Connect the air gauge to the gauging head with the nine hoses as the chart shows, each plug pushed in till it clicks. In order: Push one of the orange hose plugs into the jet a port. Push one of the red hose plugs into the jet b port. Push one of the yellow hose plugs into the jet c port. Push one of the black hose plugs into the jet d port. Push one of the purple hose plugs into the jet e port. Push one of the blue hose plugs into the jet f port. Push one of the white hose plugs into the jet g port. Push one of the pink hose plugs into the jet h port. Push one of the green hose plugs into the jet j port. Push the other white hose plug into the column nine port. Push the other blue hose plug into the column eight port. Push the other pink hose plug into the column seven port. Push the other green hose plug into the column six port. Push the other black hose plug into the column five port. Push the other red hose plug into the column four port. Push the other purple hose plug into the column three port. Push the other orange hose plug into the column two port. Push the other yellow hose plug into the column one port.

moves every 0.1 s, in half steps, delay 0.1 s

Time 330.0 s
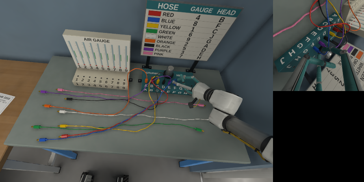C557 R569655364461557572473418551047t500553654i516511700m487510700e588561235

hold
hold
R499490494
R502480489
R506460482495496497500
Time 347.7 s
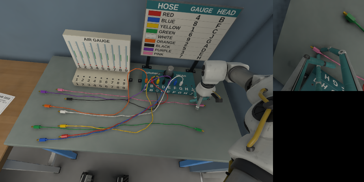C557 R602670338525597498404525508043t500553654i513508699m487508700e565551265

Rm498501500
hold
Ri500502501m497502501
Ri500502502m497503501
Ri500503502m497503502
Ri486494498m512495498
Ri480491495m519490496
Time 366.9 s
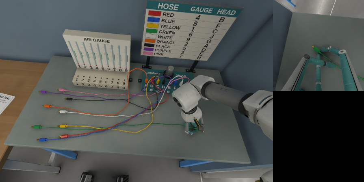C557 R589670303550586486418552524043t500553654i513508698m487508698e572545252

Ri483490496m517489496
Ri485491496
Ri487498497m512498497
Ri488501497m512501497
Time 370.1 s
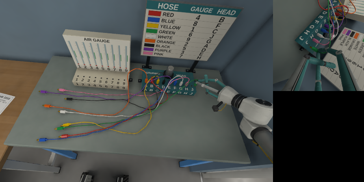C557 R595647359461548578486413547033t500553654i508501699m493502699e594580221

R493508512e494498526
R495500505501502498500e496494517
R496498501e497494515
hold
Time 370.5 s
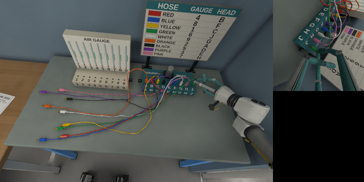C557 R594649363462546580488412545033t500553654i508501699m493502699e593579225

hold
R497496497500500500500
R497496497
hold
R497496497499500502500
R497496495494500508500
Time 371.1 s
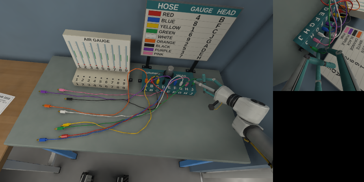C557 R594649363462546580488412545033t500553654i508501699m493502699e593578225

R498498492489500513500
R499498494491500512500e489478533
R499500496
R498500499
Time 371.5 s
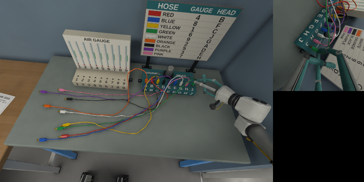C557 R594650363459548578494413550033t500553654i508501699m493502699e592577227

R496504501
R499504502
R497502503
R498504499
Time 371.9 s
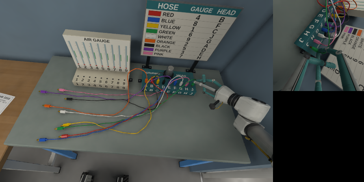C557 R594651363459548578494414550033t500553654i508501699m493502699e592575230

R497508495
R499508494
hold
hold
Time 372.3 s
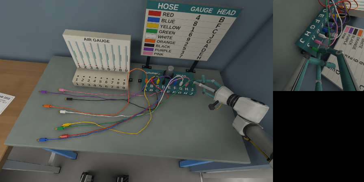C557 R594652363459547578494413550033t500553654i508502699m493504699e592576230

R497502497
hold
hold
R497504495497500488500
R497506495495498477500
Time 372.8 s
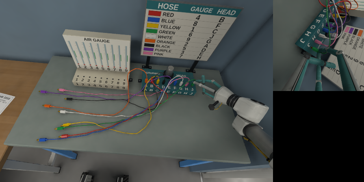C557 R594653363459547578494413549034t500553654i508503699m493504699e591576230

R496510493493498471500e490462510
R496516493493498471500e489462515
R498524492495500479500e494482510
R500528492
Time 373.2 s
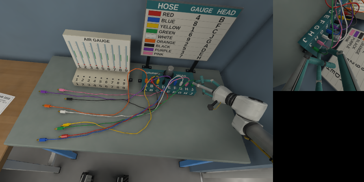C557 R594654363464553576483416551035t500553654i508505699m493506699e591571231

R502532491
R502534491i488491495m512490495
R502532491i488489495m512487495
R504528489i488489495m512487495
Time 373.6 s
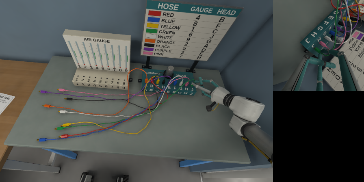C557 R594656362468556576478417551042t500553654i508512700m493512700e591571230

hold
R502522489
R502520489
hold
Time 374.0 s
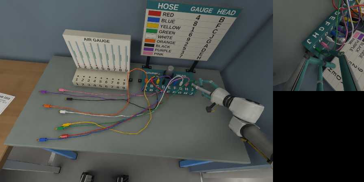C557 R595657362468556577478417551042t500553654i507512700m493513700e591572230

hold
R497506497
R495494503
R494484508
R494478508
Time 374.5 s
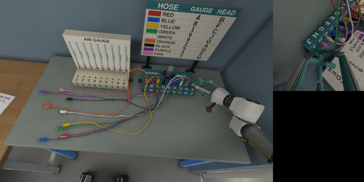C557 R595657362468556576478417552040t500553654i507511700m492511700e591571230

R495482503
Ri488498496m511496496
Ri488501496m511499496
Ri489502497m511500497
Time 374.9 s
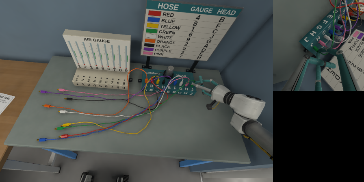C557 R594655363468557575478418553033t500553654i508502699m493502699e590569231

hold
hold
Ri510506500m490506500
Ri514508499m487507499
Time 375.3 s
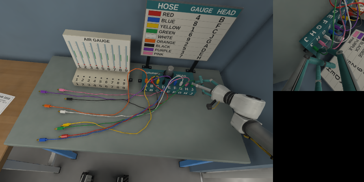C557 R594655363468557575477418553033t500553654i508503699m493502700e590569231

Rm488507498
Ri503502500m496502500
Ri496498501m503499501
Ri494497501m505498501
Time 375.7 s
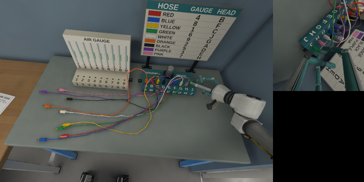C557 R594654363468557576477418553052t500553654i520510698m481509698e590569231

Ri495498501
hold
hold
hold
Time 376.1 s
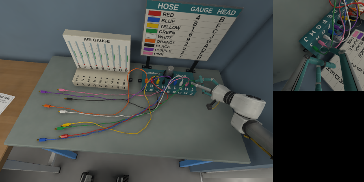C557 R594654363468557576477418553044t500553654i514507699m486507699e590569231

R497490495m501500501
R498480490
R499460480
R501440467
R497420451500498500500e508468445
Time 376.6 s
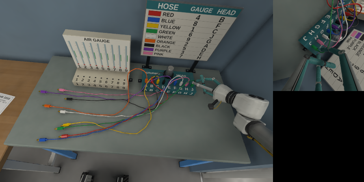C557 R594650361468557576478418553043t500553654i513507699m487507700e591567229

R492410440
R484414430
R474422424e496442429
R467430419498496500500e485428436
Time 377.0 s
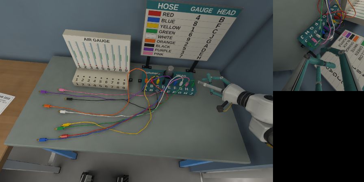C557 R593636351468557576477418552043t500553654i513507699m487507700e592560216

R455436410e474414434
R443446394500494500500e471422418
R431458380e471436402
R424472374500496500500e473456391
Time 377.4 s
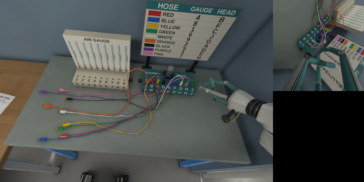C557 R586627338467557575476418552043t500553654i513507699m487507700e588546203

R423484380498496500500e476474395
R430494393498496500500e477484409
R446498418e478488433
R464500443e484492458
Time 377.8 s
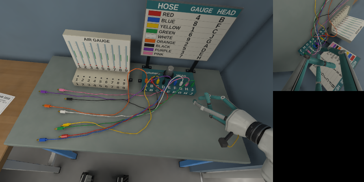C557 R572623315465557574475418552043t500553654i513507699m487507700e583539183

R478500468500496500500e491496479
R490500484
R494498493500498500500
hold
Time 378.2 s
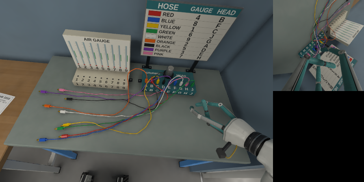C557 R569624309464557574474418551043t500553654i513507699m487507700e580537177

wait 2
R494498499500498500500
R486498501503494497500
R472500504507486496500
R459502508513478493500e525544500
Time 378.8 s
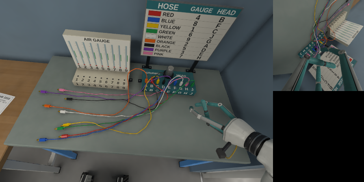C557 R568624309464557573474418551043t500553654i513507699m487507700e580537177

R443502511518470490500e531558501
R427502513524462486500e536572504
R411500514529456483500e537580510
R397500516534448480500e539592518
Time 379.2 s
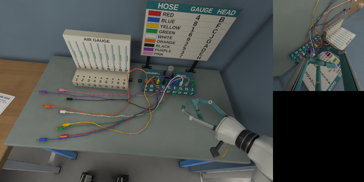C557 R559624311455552572462416537043t500553654i513507699m487507700e585546177

R383498517540442476500e539600528
R370496516547438473500e538608540
R356492515552434469500e535614554
R347490511559430464500e528612569
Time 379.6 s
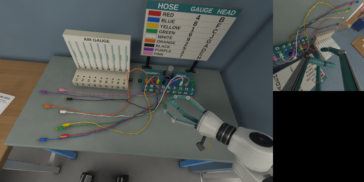C557 R541624314440545566445417507043t500553654i513507699m487507700e592562181

R339490506565426460500e523608583
R337488505571424459500
R336488501576424456500
R338488499580424455500e498580617
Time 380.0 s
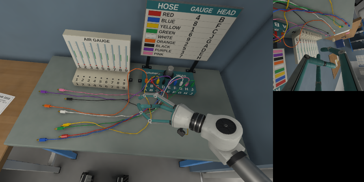C557 R510622315422538550438443447043t500553654i513507699m487507700e596581195

R341490498583426452500e487564628
R347490496585428452500e476548635
R354492499587430451500e469532634
R365492501585434452500e463518632
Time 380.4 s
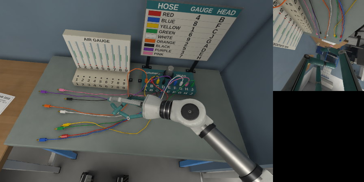C557 R482621314415542532463496407043t500553654i513507699m487507700e594594218

R376492504585438452500e456502627
R386490506582442454500e451490618
R397490509578446457500e449482608
R408488511573452459500e447474599
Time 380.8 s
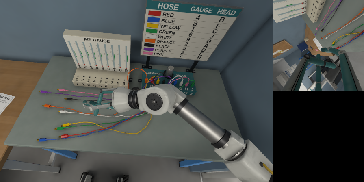C557 R460621314418552523507549413043t500553654i513507699m487507700e587596242

R419488515567458462500e448470586
R429484514562464465500
R440486514552470469500
R451486511544474476500
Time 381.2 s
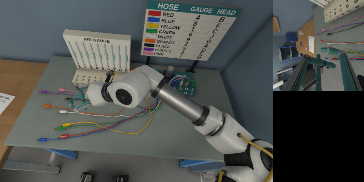C557 R446620317425561525542574447043t500553654i513507699m487507700e577591259

R461488509535480482500
R473490506525486486500
R482492502
R490494500507498496500
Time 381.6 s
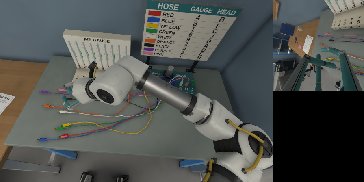C557 R439618320429564530557577471043t500553654i513507699m487507700e571587266

hold
hold
hold
R494504501499496496500
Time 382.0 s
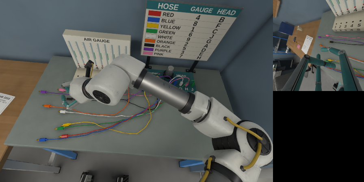C557 R438618320430564531559577474043t500553654i513507699m487507700e570586267

R489514507497492495500
R479538515495484487500
R469560524493476479500e449510547
R462584529491468469500
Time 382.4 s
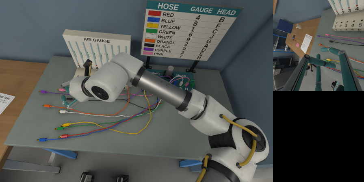C557 R437621321431567527562574475043t500553654i513507699m487507700e568587270

R458600532492464465500
R459604526494464464500
R461594519495470470500
R471568509497480480500
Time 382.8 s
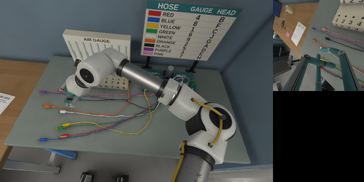C557 R431638326441580510579560487043t500553654i513507699m487507700e553589282

R481542505499488488500
R492520500
hold
R498502499
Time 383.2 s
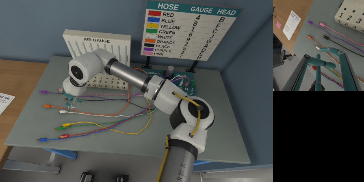C557 R428648327448586503585552494043t500553654i513507699m487507700e545591286

hold
hold
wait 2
R498510499e500528500
R498528499e499564504
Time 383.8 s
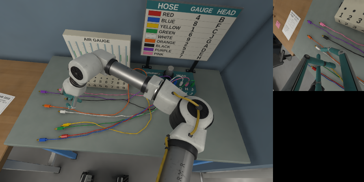C557 R428649327448586503585552494043t500553654i513507699m487507700e545592286

R498548499e497594507
R498556499e498604509
R498550499e498598509
R497534497e498582509
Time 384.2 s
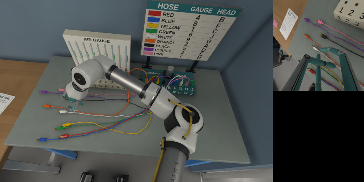C557 R427656327448586503585552494043t500553654i513507699m487507700e544605287

Re497556505
hold
R499496496
hold
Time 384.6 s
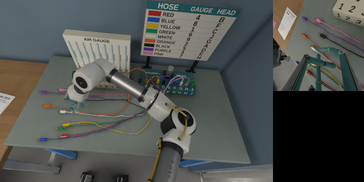C557 R427660327448586503585552494043t500553654i513507699m487507700e544616289

hold
R498500499
R495500497
R488504494
R481512490
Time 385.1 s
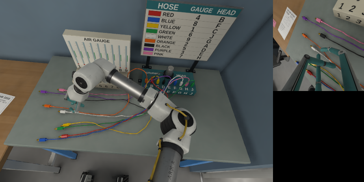C557 R427660327448586503585552494043t500553654i513507699m487507700e544616289

R467522483
R460528478
R461532480
R469530482
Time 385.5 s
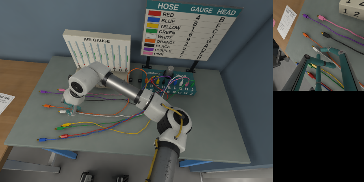C557 R422664324449586503585552494043t500553654i513507699m487507700e541617290

R480528484
R490522484
R495512479
R497504476
